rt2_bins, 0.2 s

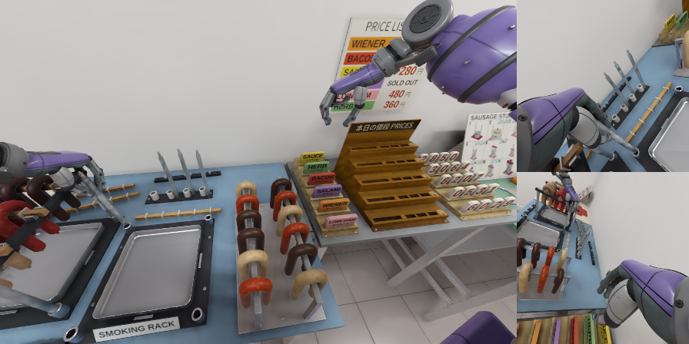R 509 -401 1115, 0 0 -100, 71 71 0, 30, tips 15 24 124, 24 70 125, 7 69 125, -10 40 66. L 602 240 1001, 6 -1 -100, -82 57 -6, 5, tips 15 -36 124, 24 -55 125, 7 -56 126, -10 -42 56. Base. Camera 169 -31 1312, 71 -28 -64, -37 -93 0

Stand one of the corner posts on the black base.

0 128 128 128 128 128 128 175 128 128 128 128 128 128 128 128 128 128 128 128 128 128 125 129 127 128 255 128 128 128 128 128 128 128 128 128 128 128 128 128 128 128
